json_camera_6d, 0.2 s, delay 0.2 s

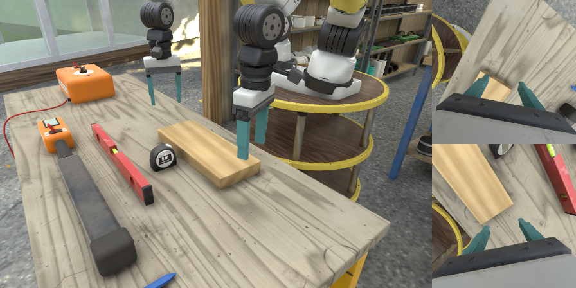R -170 -151 955, 1 87 49, -96 14 -23, 76. L 84 4 657, 1 87 49, -55 41 -72, 76. Camera 453, -2 -87 -49
{"right": {"position": [-0.170, -0.151, 0.955], "rotation": [0.270, 0.466, -0.843, -0.963, 0.143, -0.229], "gripper": 0.076}, "left": {"position": [0.084, 0.004, 0.657], "rotation": [0.834, 0.258, -0.487, -0.552, 0.413, -0.725], "gripper": 0.076}}

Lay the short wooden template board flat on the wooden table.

{"right": {"position": [-0.160, -0.129, 0.980], "rotation": [0.525, 0.409, -0.747, -0.851, 0.268, -0.451], "gripper": 0.076}, "left": {"position": [0.085, 0.028, 0.686], "rotation": [0.651, 0.359, -0.669, -0.759, 0.322, -0.566], "gripper": 0.076}}
